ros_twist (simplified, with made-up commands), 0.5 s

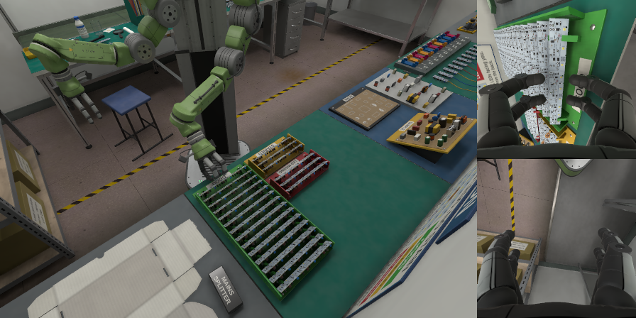R 278 -476 152, 0 0 -100, 67 74 0, 126, tips 18 -74 147, 18 74 147, -18 74 147, -18 -74 147. L 583 48 40, 59 42 -69, -56 -40 -72, 33, tips 18 25 130, 18 -24 130, -18 -24 130, -18 23 130. Base. Camera 1126 112 736, -67 1 -74, 6 100 -4

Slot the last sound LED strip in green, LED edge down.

right_twist: {linear: {x: 0.000, y: 0.000, z: 0.000}, angular: {x: 0.00, y: 0.00, z: 0.00}}
right_gripper: {position: 0.126}
right_thumb: {thumb_x: 0.000, thumb_y: 0.000, thumb_z: 0.000}
right_index: {index_x: 0.000, index_y: 0.000, index_z: 0.000}
right_middle: {middle_x: 0.000, middle_y: 0.000, middle_z: 0.000}
right_ring: {ring_x: 0.000, ring_y: 0.000, ring_z: 0.000}
left_twist: {linear: {x: -0.016, y: -0.009, z: 0.180}, angular: {x: -0.29, y: 0.44, z: -0.01}}
left_gripper: {position: 0.046}
left_thumb: {thumb_x: 0.000, thumb_y: 0.000, thumb_z: -0.002}
left_index: {index_x: 0.000, index_y: 0.004, index_z: 0.000}
left_middle: {middle_x: 0.000, middle_y: 0.004, middle_z: 0.000}
left_ring: {ring_x: 0.000, ring_y: 0.000, ring_z: 0.000}
cmd_vel: {linear: {x: 0.000, y: 0.000}, angular: {z: 0.000}}
